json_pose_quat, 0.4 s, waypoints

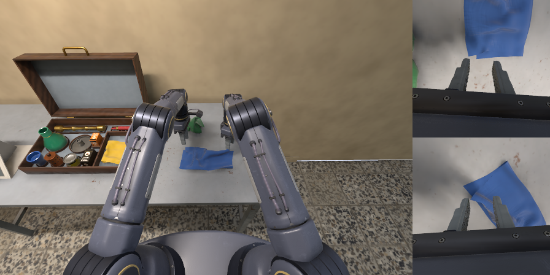R 577 -114 84, -19 -4 -98, -85 51 15, 36. L 605 105 81, -24 -6 -97, -96 18 22, 35. Base. Head 0 52. Camera 51 0 800, 62 0 -79, 0 -100 0
{"right": {"position": [0.577, -0.114, 0.084], "rotation": [0.092, 0.495, -0.863, -0.032], "gripper": 0.036}, "left": {"position": [0.605, 0.105, 0.081], "rotation": [0.111, 0.637, -0.761, -0.053], "gripper": 0.035}, "base": [0.000, 0.000, 0.000], "head": [0.000, 0.901]}

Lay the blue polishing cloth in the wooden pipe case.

{"right": {"position": [0.562, -0.120, 0.099], "rotation": [0.067, 0.609, -0.790, -0.022], "gripper": 0.044}, "left": {"position": [0.608, 0.101, 0.097], "rotation": [0.097, 0.565, -0.818, -0.045], "gripper": 0.043}}
